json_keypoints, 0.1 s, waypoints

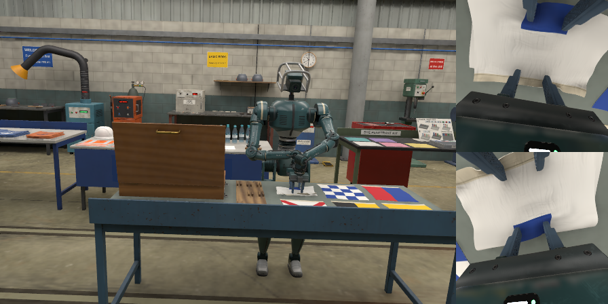R 370 1 10, 13 0 -99, 0 -100 0, 46. L 474 -4 12, -13 -1 -99, 0 100 -1, 46. Base. Camera 2496 -443 663, -98 0 -20, -1 100 3
{"right": {"points": [354.8, 0.6, 128.7, 370.5, 33.6, 9.7, 370.5, -32.1, 9.7]}, "left": {"points": [489.3, -3.2, 130.9, 473.6, 29.1, 11.7, 473.4, -37.1, 12.1]}, "base": [0.0, 0.0, 0.000]}

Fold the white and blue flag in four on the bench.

{"right": {"points": [354.7, 0.6, 125.0, 370.5, 33.7, 6.1, 370.5, -32.0, 6.0]}, "left": {"points": [489.3, -3.4, 127.0, 473.6, 29.2, 7.9, 473.8, -37.0, 8.1]}, "base": [0.0, -0.4, 0.000]}
